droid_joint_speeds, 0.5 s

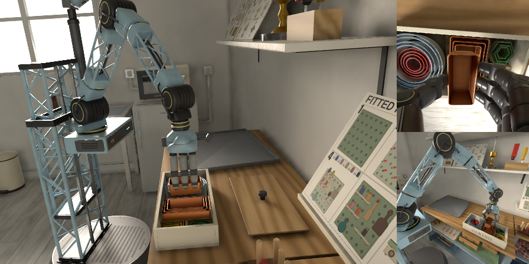R joints 28 32 -13 101 8 46 34, 590 -415 150, 1 -3 -100, 20 -98 3, 49, tips 0 -38 176, 30 34 178, 0 34 178, -30 34 178. Torso joints 429. Camera 789 -1322 604, -15 94 -30, 99 14 -6

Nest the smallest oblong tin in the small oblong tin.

[-0.02, 0.05, -0.07, -0.03, 0.07, -0.01, -0.08, 0.77, 0.000, 0.000, 0.000, 0.000, 0.000, 0.000, 0.000, 0.000, 0.000, 0.000, 0.000, 0.000, 0.000]
